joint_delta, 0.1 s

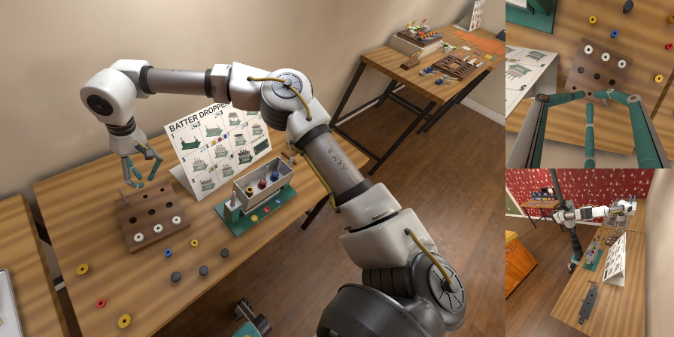R joints 106 13 -111 61 -68 82 149, 628 13 1029, -1 0 -100, 26 97 0, 20, tips 0 -16 200, 14 8 199, -14 8 199. Torso joints 382. Base. Camera 159 73 1627, 41 -48 -78, -63 -77 13

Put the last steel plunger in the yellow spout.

R461405499357505503461501t500500500i500500500m500500500 B500500500
